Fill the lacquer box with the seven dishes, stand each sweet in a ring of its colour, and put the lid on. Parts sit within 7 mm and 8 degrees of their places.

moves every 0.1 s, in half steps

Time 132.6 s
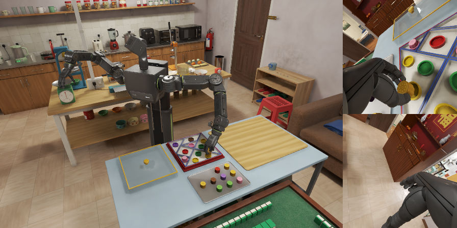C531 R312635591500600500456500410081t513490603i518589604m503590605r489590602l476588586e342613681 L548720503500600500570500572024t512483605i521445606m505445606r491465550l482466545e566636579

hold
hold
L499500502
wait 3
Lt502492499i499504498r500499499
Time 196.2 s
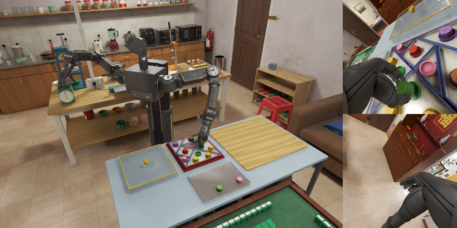C531 R312635591500600500456500410081t513490603i518589604m503590605r489590602l476588586e342612681 L540720527500600500548500588024t512482604i520445605m505446605r492465550l482466545e564627600

hold
hold
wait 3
L501502498
hold
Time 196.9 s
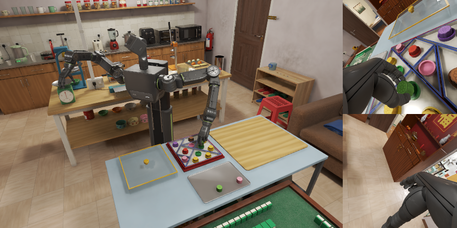C531 R312635591500600500456500410081t513490603i518589604m503590605r489590602l476588586e342612681 L540720527500600500549500587024t512482604i520445605m505446605r492465550l482466545e564628600

hold
hold
L498502499
L496506500
L496514500
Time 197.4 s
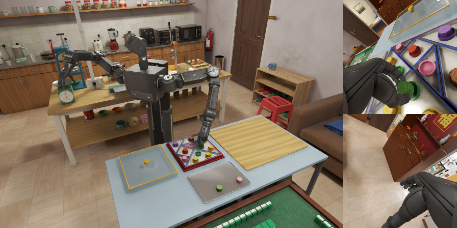C531 R312635591500600500456500410081t513490603i518589604m503590605r489590602l476588586e342612681 L540721527500600500549500587024t512482604i520445605m505446605r492465550l482466545e564628600

L497520501
L497522501
L498522499
hold
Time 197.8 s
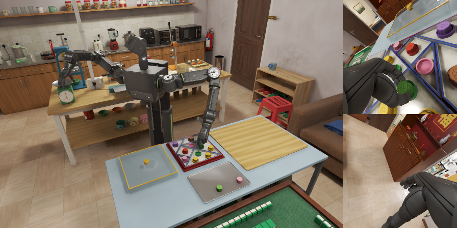C531 R312635591500600500456500410081t513490603i518589604m503590605r489590602l476588586e342612681 L539724527500600500549500587024t512482604i520445605m505446605r492465550l482466545e565629597

hold
L500502500
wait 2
Lt500497500i500502500m500502500
L500498500t500499500i500501500m500501500
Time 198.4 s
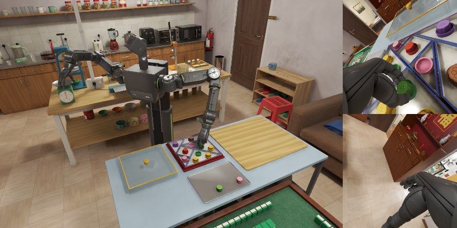C531 R312635591500600500456500410081t513490603i518589604m503590605r489590602l476588586e342612681 L539725527500600500549500587024t512482604i520445605m505445605r492465550l482466545e565629597

Lt500501500i500499500m500499500
Lt500501500i500498500m500498500
L500494500t500502500i500497500m500497500
L501488498t500503500i500497500m500497500
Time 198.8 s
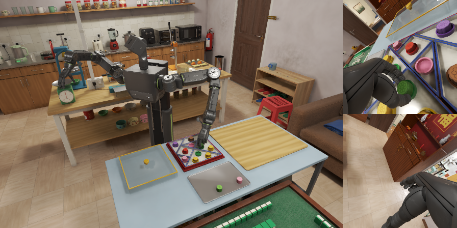C531 R312635591500600500456500410081t513490603i518589604m503590605r489590602l476588586e342612681 L539725527500600500549500587028t512484604i520443606m505443606r492465550l482466545e565629597

L502474494500498500500t500508500i500489500m500489500r500500502l500500501
L504466483500496500500t500511500i500486500m500486500r500501504l500501502
L508470458500490500500t501507500r500501504l501502502
L513480428500484500500t501502500l501501502
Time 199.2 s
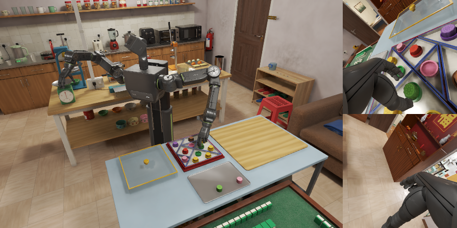C531 R312635592500600500456500410081t513490603i518589604m503590605r489590602l476588586e342612681 L540720524500600500547500588051t512494604i520430606m505430606r492466553l482467547e565626596

L518492398500476500500r500500502e501472390
L518498374500472500500l500500501e501498390
L519500363500468500500l500500501
L522498357500468500500l500500501
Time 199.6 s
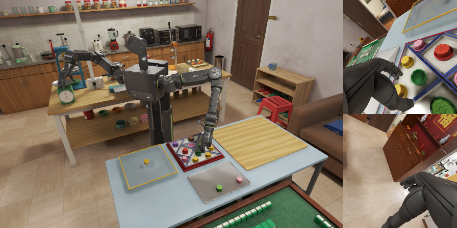C531 R312635591500600500456500410081t513490603i518589604m503590605r489590602l476588586e342613681 L542720507500600501535499594052t513493604i520428606m505428606r492466555l482468548e565625580

L526498355498466499500
L527496353498466499500l500500501
L527498353498466499500
L526498355498466499500
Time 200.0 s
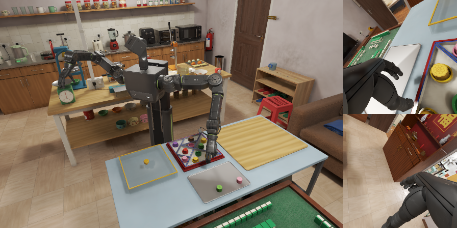C531 R312635591500600500456500410081t513490603i518589604m503590605r489590602l476588586e342613681 L546720485499600501518499598052t513493604i520428606m505428606r492466555l482468549e564632566

L526498355498466499500l500499501
L526498355498466499500
L526500355497466498500
L525504357497466498500
